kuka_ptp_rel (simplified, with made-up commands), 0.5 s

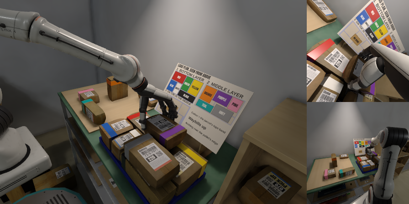R joints 39 10 104 3 34 -51, 558 -373 166, -7 -24 -97, 98 -18 -3, 115, tips 21 2 178, 29 140 179, 6 136 178, -18 136 173, -39 137 151. Torso joints 476. Base. Camera 67 -735 625, 68 53 -51, 65 -76 8

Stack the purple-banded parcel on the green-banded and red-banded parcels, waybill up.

PTP_REL {A1 0.07, A2 0.83, A3 1.19, A4 1.56, A5 -2.27, A6 -0.50}
GRIP(106.6)
SET_thumb({thumb_x 0.8, thumb_y -21.3, thumb_z -1.0})
SET_index({index_x 0.2, index_y 10.7, index_z -1.6})
SET_middle({middle_x 0.1, middle_y 7.2, middle_z 0.0})
SET_ring({ring_x -0.2, ring_y 3.1, ring_z -0.9})
SET_little({little_x 0.0, little_y 1.0, little_z 0.0})
